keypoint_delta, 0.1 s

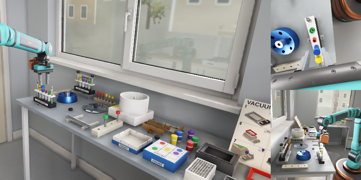R -561 391 1399, 0 100 0, -59 0 -81, 35. Camera 533, 3 26 97, 99 -10 0

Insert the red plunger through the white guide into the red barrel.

R546475477501501499501500499
